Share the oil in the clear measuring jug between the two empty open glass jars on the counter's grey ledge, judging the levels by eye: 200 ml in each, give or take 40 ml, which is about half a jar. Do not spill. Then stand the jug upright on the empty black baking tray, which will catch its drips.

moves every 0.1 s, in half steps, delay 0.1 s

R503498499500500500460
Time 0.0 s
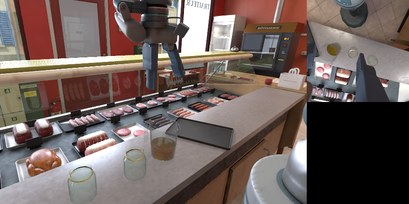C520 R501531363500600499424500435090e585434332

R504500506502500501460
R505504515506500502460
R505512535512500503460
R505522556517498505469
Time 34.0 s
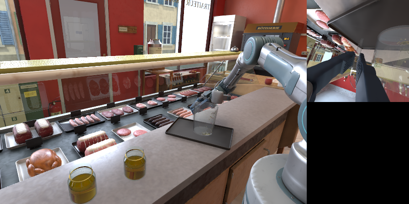C520 R555596482420550468536497407009e603508425

R499502497
R500506496
R500508496
R501508498
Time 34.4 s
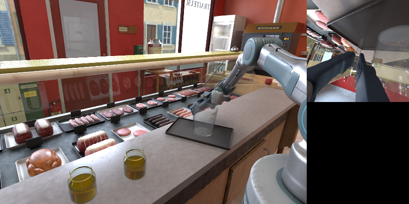C520 R555598482420550468536497407009e603510426

R501508498
R500496496
hold
R500496496
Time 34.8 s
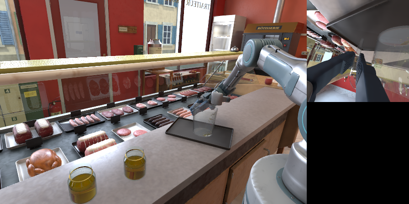C520 R555598482420550468536497407009e603510426

hold
hold
hold
hold
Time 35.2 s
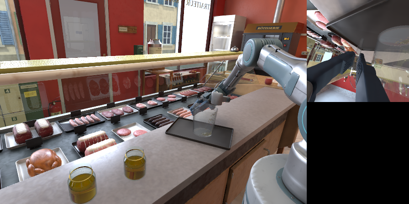C520 R555598482420550467536497407009e603510426

hold
hold
hold
R502496496500500500529
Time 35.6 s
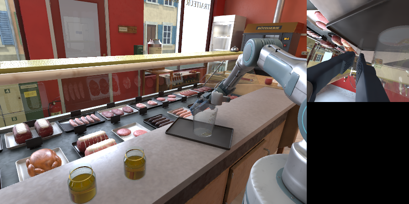C520 R555598482420550467536497407009e603510426

hold
hold
R499498497
hold
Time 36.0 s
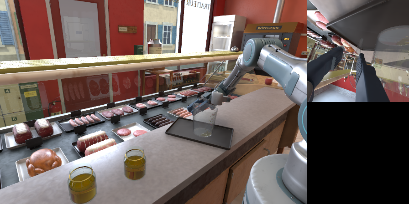C520 R555598483420550467536497407039e603510426

R505494493
R515488491
R528478496
R540470503
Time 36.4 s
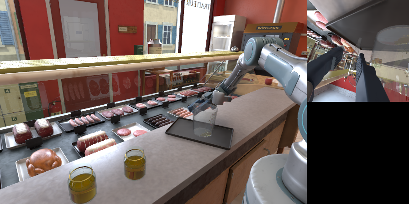C520 R559595482420550468536497407039e605508425

R551456512
R558444517
R556432517
R548426515
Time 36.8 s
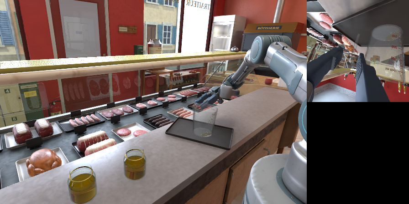C520 R570586486420550468536497407039e611506424

R537430511
R526442506
R514460502
R508474501
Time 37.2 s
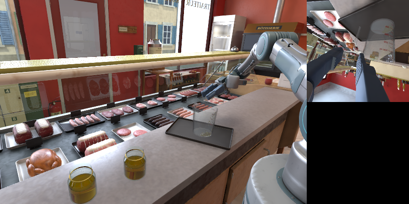C520 R576574488420550468536497407039e614503423

R503486497
hold
hold
hold
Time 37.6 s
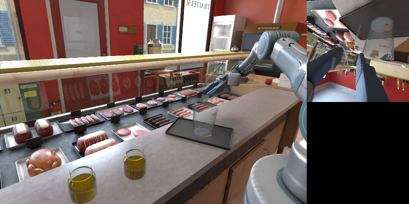C520 R576573488420550467536497407039e614503422

R499498497
hold
hold
hold
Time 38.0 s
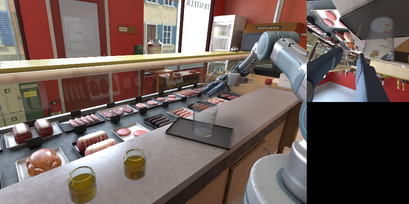C520 R576573489420550467536497407039e614504423

hold
hold
hold
hold
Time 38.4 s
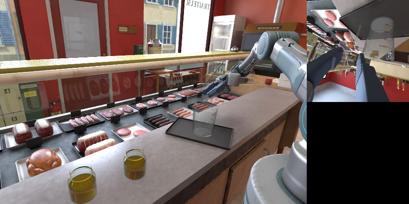C520 R576573489420550467536497407039e614504423

hold
hold
hold
hold
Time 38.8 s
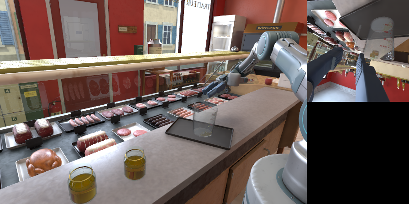C520 R576573489420550467536497407039e614504423

hold
hold
hold
hold
